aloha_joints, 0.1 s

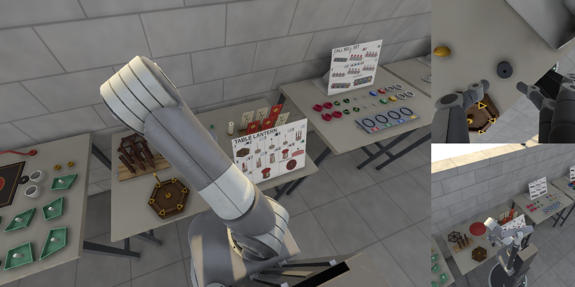R joints -44 40 -38 137 56 32 88, 388 47 857, -6 1 -100, -83 -56 5, 57, tips 0 -41 176, 30 121 160, 0 39 178, -30 124 157. Torso joints 821. Base. Camera 9 132 1681, 55 -19 -81, -33 -95 0
[-0.760, 0.697, -0.664, 2.399, 0.973, 0.558, 1.530, 0.37, 0.000, -0.041, 0.176, 0.030, 0.121, 0.160, 0.000, 0.039, 0.178, -0.030, 0.124, 0.157, 0.821, 0.000, 0.000, 0.000]

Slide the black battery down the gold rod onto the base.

[-0.702, 0.736, -0.601, 2.406, 1.100, 0.467, 1.451, 0.38, 0.000, -0.041, 0.176, 0.030, 0.127, 0.156, 0.000, 0.039, 0.178, -0.030, 0.124, 0.157, 0.821, 0.000, 0.000, 0.000]
